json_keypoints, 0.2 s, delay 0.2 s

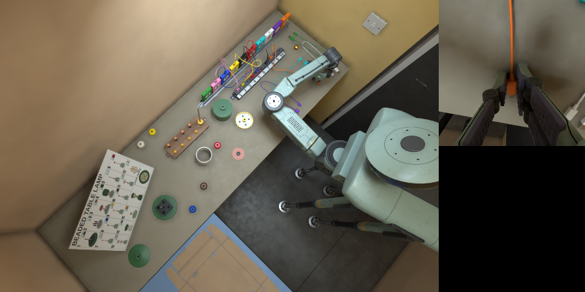R 428 -441 18, -3 -1 -100, 0 -100 1, 12. Base. Camera 563 445 1440, 10 -21 -97, -87 -49 1
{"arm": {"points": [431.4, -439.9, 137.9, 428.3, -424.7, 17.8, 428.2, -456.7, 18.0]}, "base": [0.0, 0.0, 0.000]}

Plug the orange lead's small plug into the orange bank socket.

{"arm": {"points": [431.3, -439.7, 150.9, 427.7, -429.8, 30.9, 427.7, -449.8, 30.9]}, "base": [-0.1, 0.1, 0.000]}
